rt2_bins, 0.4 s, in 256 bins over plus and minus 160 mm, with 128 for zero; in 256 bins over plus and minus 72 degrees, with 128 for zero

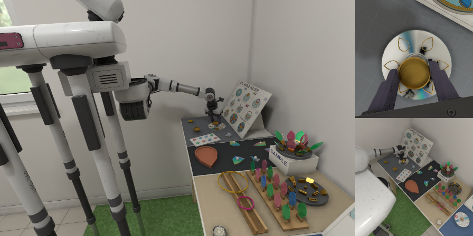R 731 342 45, 27 19 -94, 57 -82 -1, 45. Base. Camera 299 -702 546, 14 91 -38, 98 -19 -9

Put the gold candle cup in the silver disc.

0 132 129 114 129 127 128 173 128 128 128
